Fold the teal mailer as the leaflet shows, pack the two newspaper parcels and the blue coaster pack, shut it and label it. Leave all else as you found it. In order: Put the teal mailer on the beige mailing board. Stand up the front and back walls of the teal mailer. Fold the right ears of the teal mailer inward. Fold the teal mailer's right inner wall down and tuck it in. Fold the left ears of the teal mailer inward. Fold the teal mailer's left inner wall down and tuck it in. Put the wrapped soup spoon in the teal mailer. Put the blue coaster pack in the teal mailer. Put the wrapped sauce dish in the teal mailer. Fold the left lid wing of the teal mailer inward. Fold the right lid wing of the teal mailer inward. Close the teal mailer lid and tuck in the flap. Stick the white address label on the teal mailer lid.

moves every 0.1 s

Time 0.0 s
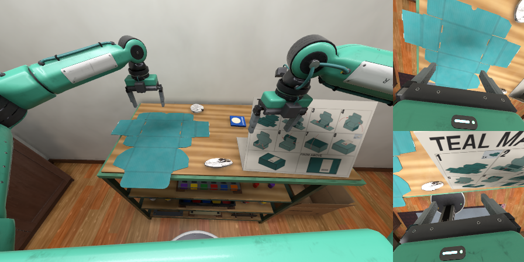C545 R560579325500600499600500505110e644538290 L448587371500600499600500506110e380545309

R500499499 L500499499
R499497499 L499497499
R499492499e499493502 L499492499e501494501
R499485499e499486501 L499485499e501486501
R500479498e499481501 L500479498e502482501
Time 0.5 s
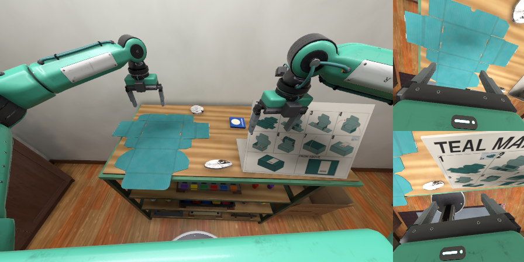C545 R560578325500600499600500505110e644538290 L448586372500600499600500506110e380545309

R500475498e499480501 L500475498e502480501
R500476499e499480502 L500476499e502480501
R500479499e499481502 L499479499e501481501
R499480499e499480502 L499480499e501481501
R499479499e499480502 L500479499e501481501
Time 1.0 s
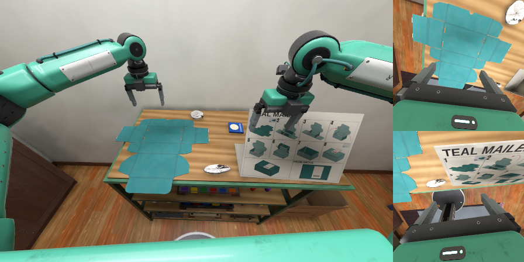C545 R560577325500600499600500505110e644538289 L448585371500600499600500506110e380545309

R499479499e499479502 L500479499e502480501
R500479499e499480501 L500479498e501480501
R500479498e499481501 L500480498e501481501
R500480498e499481502 L499480499e501482501
R499480499e499480502 L499479499e501481502
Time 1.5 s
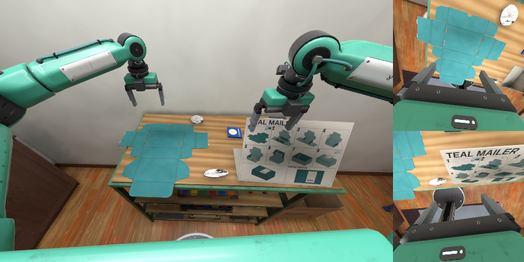C545 R560577325500600499600500505110e644539289 L448586371500600499600500506110e380545309

R499478499e499478502 L499477499e502479501
R500479499e499480501 L500480499e502480501
R500484499e500483501 L500484499e501483501
R500492499e500489502 L500492498e501490501
hold
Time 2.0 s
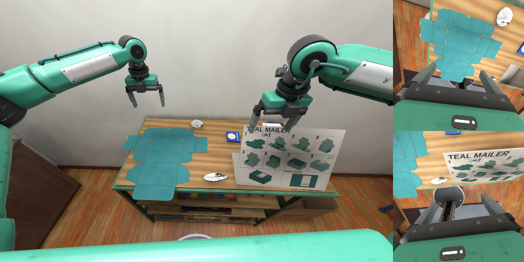C545 R560579325500600499600500505110e644538290 L448587371500600499600500506110e380545309

L499500499
hold
hold
R499498498
B499504499
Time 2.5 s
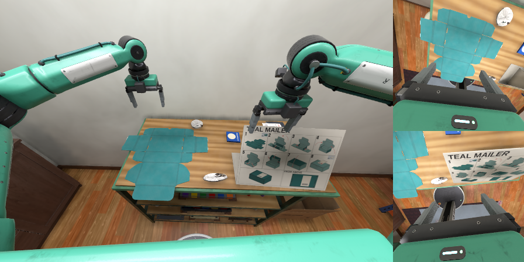C545 R560579325500600499600500505110e644538289 L448587371500600499600500506110e380544309

B498513498
B496525496
B495536494
B493546492
B492555491
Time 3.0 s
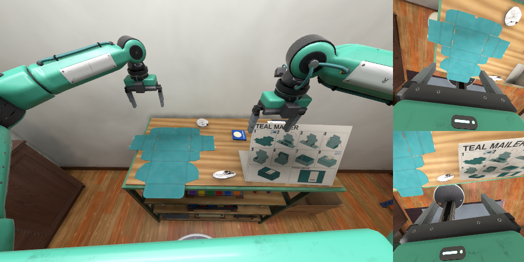C545 R559579325500600499600500505110e646538291 L447587371500600499600501506110e381545308

B491561490
B490565489
B490566489
B490566489
B491563490
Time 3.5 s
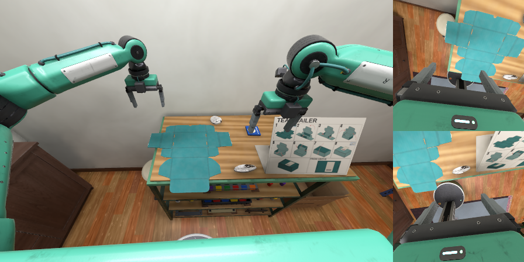C545 R560579325500600499600500505110e647538291 L448587371500600499600500506110e383544309

B492557490
B493550491
B494541493
B495531495
B497519497
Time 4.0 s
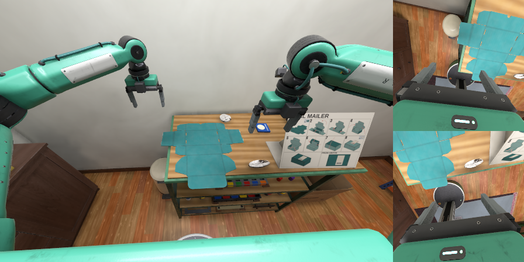C545 R560579325501600499600499505110e646538290 L448587372500600499600500506110e382545309

hold
hold
R503501499499501501460 L505503501500500500460 B500500500
R498505497496508505460 L508524510500500500460
R490509495491516510460 L510546521500500500460
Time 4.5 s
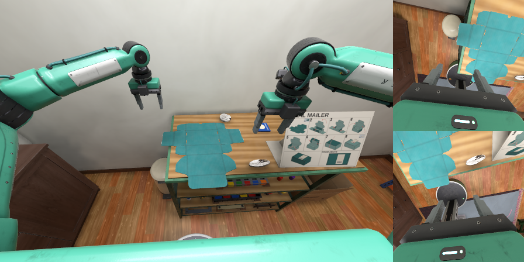C545 R559580324495600495600505497070e644539290 L450594375500600499600500506070e381546310

R487516499485527516460 L514559527500500500472
R487521504480536521468 L517559528501500500500e526527518
R487521508477540522500 L519559527e528527517
R486517510476541522500 L519558527e533528517
R484514514476541520500 L517560527e537532516
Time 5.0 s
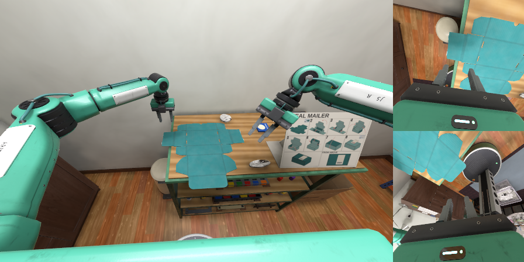C545 R552591328450583477569522431030e650550283 L459626389499600499600501506050e395561319

R483512518476541519500 L514555525e536532513
R482509521475541519500 L509534515e525520508
R482509522475540519500 L503513505e511508503
R481506523474540519500
R481506524473540519500
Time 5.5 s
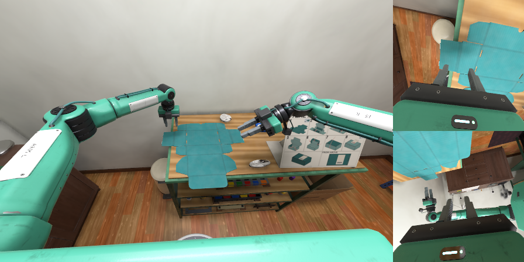C545 R542596340415552496499490400030e654558277 L462639395499600499600501506050e404570323

R481506526472539519500
R481507527471538519500e499506505 L499499499
R481507526470537519500e497501509
R482508524470537518500
R484510521470537518500
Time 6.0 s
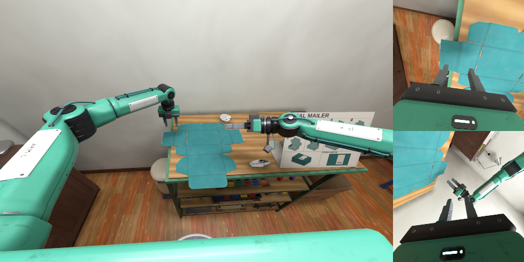C545 R534601355412531536453434441030e653560278 L462639395499600500600501506050e404570323

R486511519469537518500
R488514517468537518500
R491518515469536518500
R494522513469537517500
R497523512469538516500
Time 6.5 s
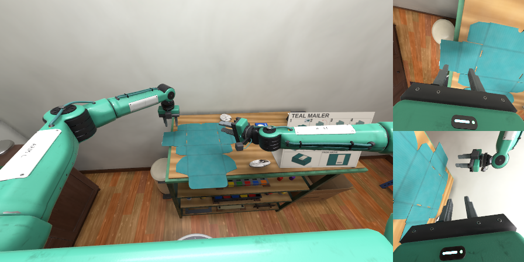C545 R529610364438538569467408521030e645555293 L462639395499600500600501506050e404570323

R499524511470539516500
R501524511471539516500
R503524512473540516500e469509533
R503523513474541516500e468507532
R502521513475542516500e466508530
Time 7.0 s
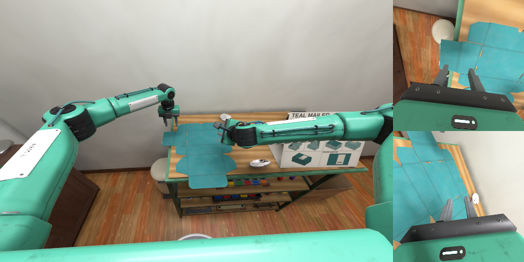C545 R531623371478564574528432568030e630558309 L462639395499600500600501506050e404570323

R501519513475543516500e466510529
R500517512476543515500e467511525
R497516510476543515500e469510522
R494514507476543516500e470511519
R492514503475542515500
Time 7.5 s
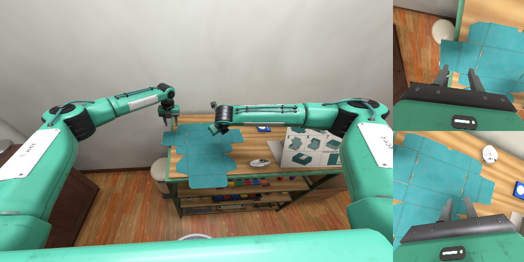C545 R530632377504590544588476540030e614563321 L462638395500600500600500506050e404569322

R490513498473541514500
R487512494472539513500
R487508493476531510500e479513509
R490505493482522507500
R495502494490511504500
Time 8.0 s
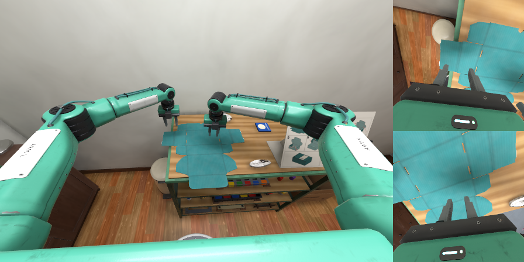C545 R524637374500600501599500489030e603570326 L462638395500600500600500506050e405569322

hold
R500499498500500500500
hold
hold
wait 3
R500498498 L500498498
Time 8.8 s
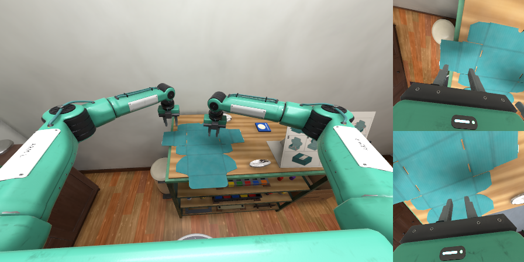C545 R524637374500600500599500489030e603571326 L462638395500600500600500506050e404569322

hold
L500498498
hold
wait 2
Re499515498
Re498529496
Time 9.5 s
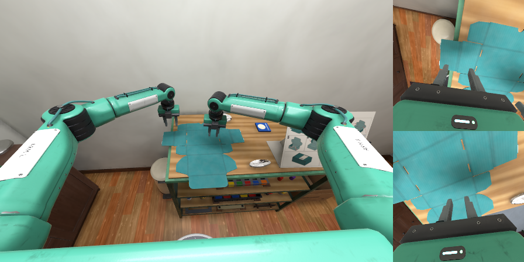C545 R524637374500600500599500489030e603573326 L462638394500600500600500506050e404569322

Re496535495
Re495535494
Re492535494
Re491534493
R500500498e489533493
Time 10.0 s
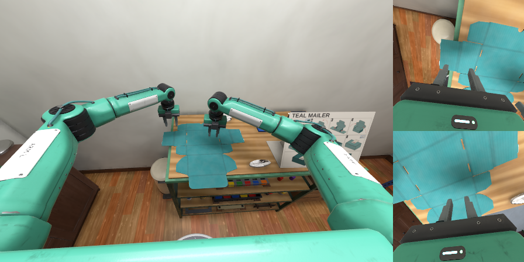C545 R524637374500600500599500489030e601591323 L462638394500600500600500506050e404569322

R507501485503504506500e511533481 L490506497501500490500
R517502466508508516500 L475517495502500474500
R524502452511511523500 L463524493502500464500
R525502447511512525500 L461524493502500461500
R526503447511512525500 L462525494503499461500e465546463
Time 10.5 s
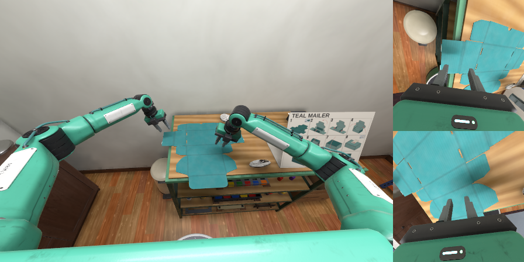C545 R532638357472595515592531477030e624606300 L450647392543590502590457505050e384584309

R526504449511512525500 L464527496503499461500
R524503451510511524500 L473530497503499463500
R522502455510510522500 L487535498502500466500
R520503459509508519500 L496535499502500471500
R516502467507506516500 L501521499502500483500
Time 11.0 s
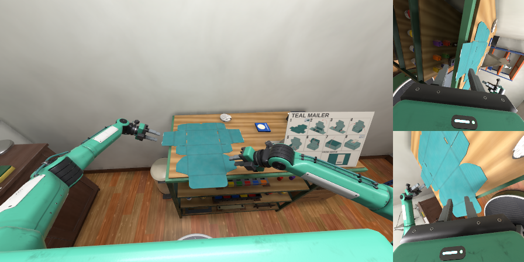C545 R545640333443572539566569471030e653597259 L438664392589546505546411503050e386609300

R512501474505505513500
R511501477505505511500
R510501477505505510500
R509501479505505510500
R507500482504504508500e505484484 L500499499
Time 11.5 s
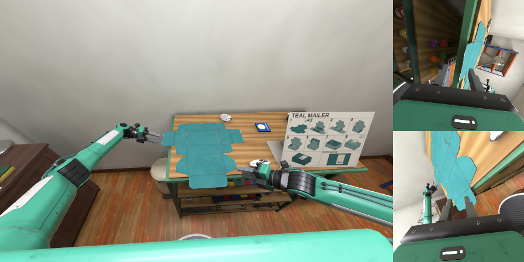C545 R550640321434555551548583473030e660582244 L439665392591542506541409502050e389610301

R506501485502503506500e503490487
R506501488502502505500
R505501488502502505500
R506500487502503505500
R506500486503503505500
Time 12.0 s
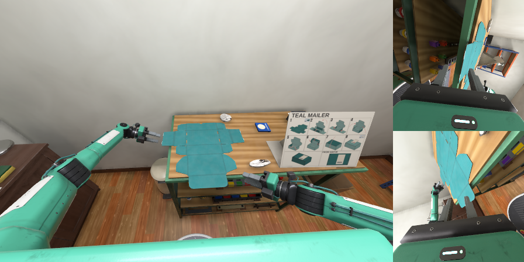C545 R553641315431546556537589474030e661580233 L439666392591542506542409502050e389610301

R506501486503503505500
R506501487502503505500
R507504488502503505500
R506520489502502504500
R504534490502502504500
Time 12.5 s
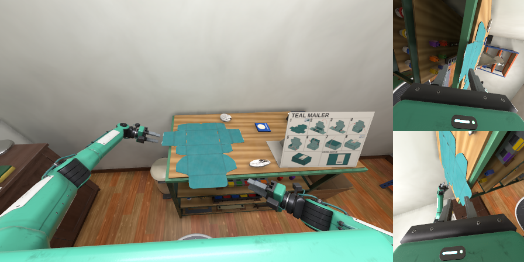C545 R556645309430537561528593476030e657588216 L439666392591542506542409502050e389610301

R502526493
R501510496
hold
hold
L510500499
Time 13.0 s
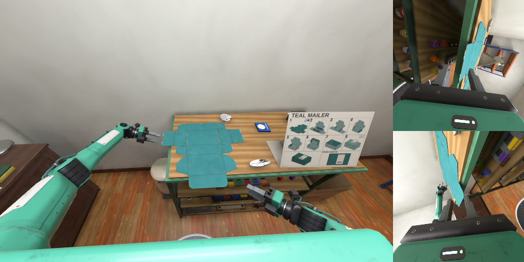C545 R557651307430534562525594477030e654594212 L439666392591542506542409502050e389610301

L521500500
L526500501
L526500501
L524501501
R499499499 L523500500500500500460e509501506
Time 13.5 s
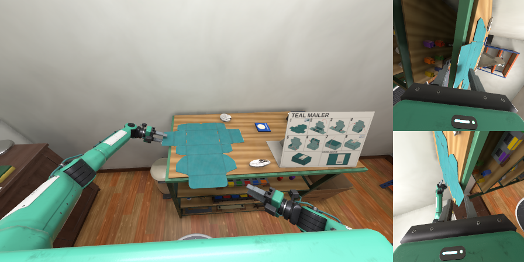C545 R557651307430534562525594477030e654593212 L451666393591542506542409503050e392613302

L515496500500500499460e505497505
L505491500500500500460e500496502
L500488499500500500473e496497500
L500489498
L498497498
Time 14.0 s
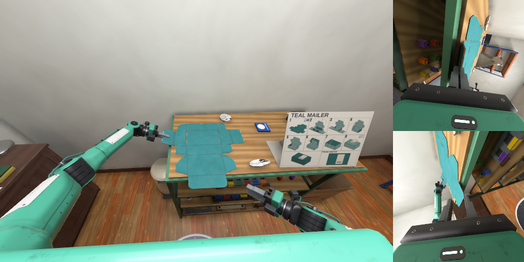C545 R557651308430534562525594477030e654594213 L455662393591541506541409503002e391611303

hold
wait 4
L499499499
hold
hold
L502492500500500510500
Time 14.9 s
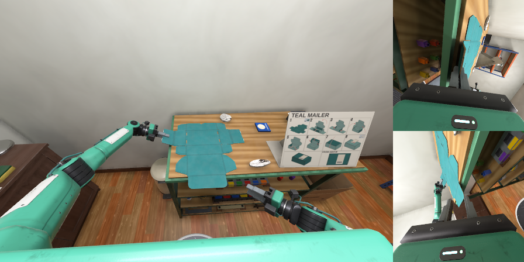C545 R557651307430534562526594477030e654593212 L455662393590542506542409503002e391611302

L504485501499501520500
L503481508500508529500
L499484515501515534500
L500485521503520535500e544450544
L503487521505522534500
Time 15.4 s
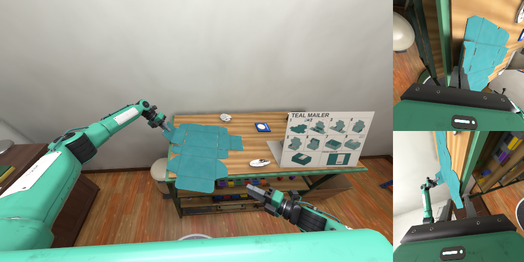C545 R557651307430534562526594477030e654594212 L456654400555583491582444486002e397592315

L509488520508525531500
L516490517510528528500
L525492513511530523500
L532494510511532519500
L540496505511534514500
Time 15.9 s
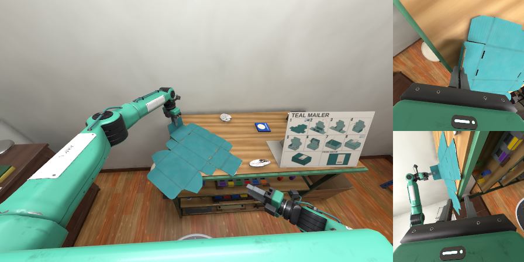C545 R557651307430534562525594477030e654593212 L468650409510599492575487435002e426578327

L546498500510535510500e541492504
L552499495508535506500
L558498490505536503500
L562499483502537501500
L565499477501537501500
